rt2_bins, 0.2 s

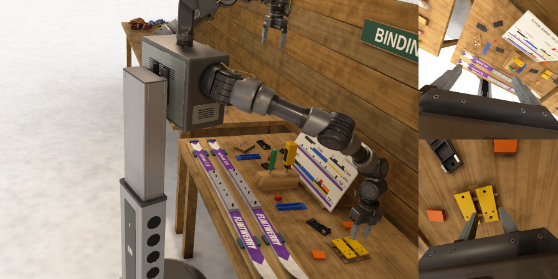R 463 -645 892, -1 0 -100, 96 -26 -1, 46. L 600 105 1430, 0 0 -100, 0 -100 0, 110. Base. Camera -748 -1282 1836, 54 72 -44, 82 -56 8

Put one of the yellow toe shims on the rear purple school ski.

0 128 128 127 128 128 128 148 128 128 128 128 128 128 0 128 128 128
